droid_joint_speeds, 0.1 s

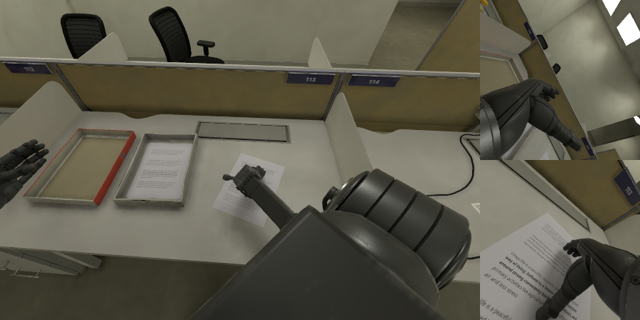R joints -4 13 4 92 160 71 -115, 424 -387 764, 0 0 -100, 45 -89 0, 81, tips 13 -21 98, 18 100 98, 3 100 99, -11 101 96, -24 97 78. L joints 25 17 -5 100 83 -54 57, 573 84 1171, -3 -99 16, -97 6 22, 81, tips 13 10 103, 18 -89 104, 3 -89 105, -11 -90 102, -24 -88 86. Torso joints 815. Camera 111 -51 1479, 47 -41 -78, -66 -75 0

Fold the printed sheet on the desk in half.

[0.05, -0.01, -0.01, -0.13, 0.00, -0.03, 0.02, 0.00, 0.000, 0.000, 0.000, 0.000, 0.000, 0.000, 0.000, 0.000, 0.000, 0.000, 0.000, 0.000, 0.000, 0.000, 0.000, 0.00, 0.00, 0.00, -0.01, 0.00, 0.00, 0.00, 0.00, 0.000, 0.000, 0.000, 0.000, 0.000, 0.000, 0.000, 0.000, 0.000, 0.000, 0.000, 0.000, 0.000, 0.000, 0.000, 0.000]
